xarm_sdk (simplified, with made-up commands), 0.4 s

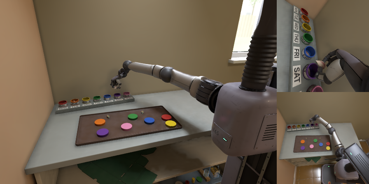R 438 -692 96, 0 0 -100, 78 -62 0, 6, tips 15 25 90, 15 51 91, 6 37 56, -8 35 50. Base. Camera 476 369 461, -18 -92 -35, -98 19 0
arm.set_servo_cartesian([438.1, -691.9, 96.2, -179.9, -0.2, 51.5])
arm.set_gripper_position(67)
arm.move_thumb(14.5, 25.0, 90.0)
arm.move_index(15.0, 51.4, 90.9)
arm.move_middle(5.6, 36.6, 55.6)
arm.move_ring(-8.3, 34.8, 49.7)
base.move(0.0, 0.0, 0.0)

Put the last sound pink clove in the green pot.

arm.set_servo_cartesian([435.1, -691.9, 97.2, -180.0, -0.3, 51.5])
arm.set_gripper_position(30)
arm.move_thumb(14.6, 27.4, 89.0)
arm.move_index(15.5, 48.6, 89.9)
arm.move_middle(5.6, 36.6, 55.5)
arm.move_ring(-8.2, 34.8, 49.6)
base.move(15.4, 2.0, 0.0)
